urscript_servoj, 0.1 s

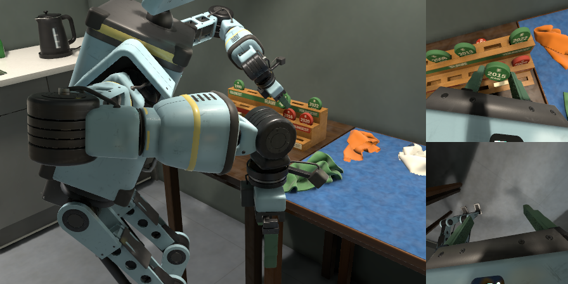R joints 62 105 -42 120 -81 80 -161, 336 -507 957, 0 0 -100, 0 -100 0, 110. L joints 129 56 -120 130 44 -91 -82, 486 337 918, 52 43 -74, 39 -89 -25, 53. Torso joints 412. Base. Camera 262 -1139 1442, -2 91 -42, 100 1 -4
servoj([1.0822, 1.8395, -0.7260, 2.0868, -1.4196, 1.3952, -2.8083]) # right
rq_move(0) # right
servoj([2.2463, 0.9853, -2.0926, 2.2750, 0.7695, -1.5796, -1.4258]) # left
rq_move(132) # left
set_torso([0.412])
set_base([0.000, 0.000, 0.0000])

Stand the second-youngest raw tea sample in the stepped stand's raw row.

servoj([2.1907, 0.9672, -2.0981, 2.2445, 0.5714, -1.6785, -1.2010]) # left
rq_move(158) # left
set_base([0.000, 0.000, 0.0004])
